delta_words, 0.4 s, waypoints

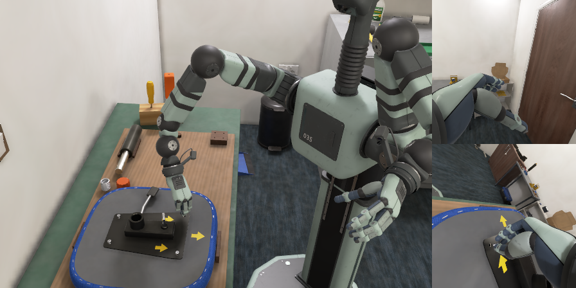R -84 888 909, -3 100 0, 44 2 -90, 3, tips 12 31 104, 20 46 105, 5 47 105, -8 35 50. L 243 523 531, -88 47 -7, 5 23 97, 81, tips 13 10 103, 18 -89 104, 3 -89 105, -11 -90 102. Base. Camera 992, 1 58 82, 100 -2 0

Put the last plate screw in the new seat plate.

R right 2 down 4 away 2 close 3t500505498i499497498m501497500r500500501 L left 1 B500500500
